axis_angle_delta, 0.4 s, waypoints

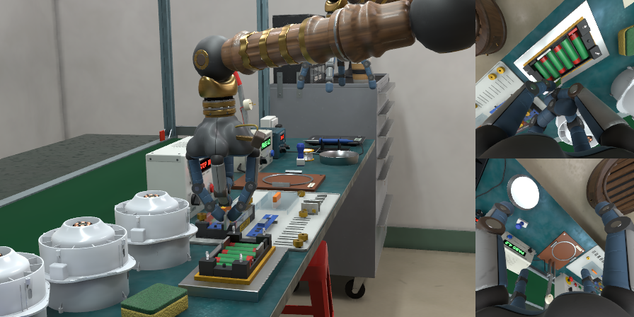R 621 -348 275, 0 0 -100, 0 100 0, 195, tips 0 -110 179, 109 0 179, 0 109 179, -109 0 179. L 670 530 107, -4 1 -100, -18 98 1, 0, tips 0 -14 154, 10 0 179, 0 25 113, -10 0 179. Base. Camera 272 1627 426, 32 -93 -18, -95 -32 -3

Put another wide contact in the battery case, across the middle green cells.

right position: 0.0 0.0 0.0; rotation: 0.92 0.38 -0.02 0.1; thumb: 0.0 0.0 0.0; middle: 0.0 0.0 0.0; ring: 0.0 0.0 0.0
left position: 0.6 3.9 -2.9; rotation: -0.08 -0.01 -1.00 9.0; thumb: 0.0 -0.2 -0.1; index: -0.6 -0.1 -0.3; middle: 0.0 0.1 0.0; ring: 0.7 0.1 -0.4
base: 0.0 0.0 0.0
